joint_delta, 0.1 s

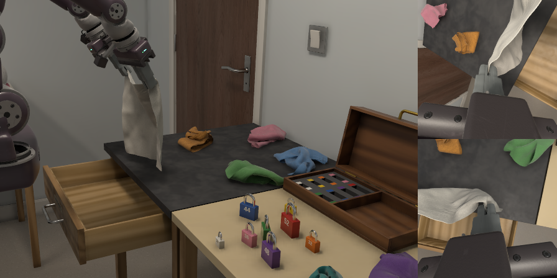R joints -11 -10 16 114 7 29 -15, 440 -102 1107, 49 15 -86, 35 -94 3, 2. L joints -16 -7 9 119 -5 26 -62, 437 87 1107, 52 -11 -85, -85 -15 -50, 2. Torso joints 671. Base. Camera -15 -1278 1363, 45 84 -31, 88 -47 2

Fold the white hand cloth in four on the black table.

R496494502505485496443499 L498495500504489503498498 B500500500
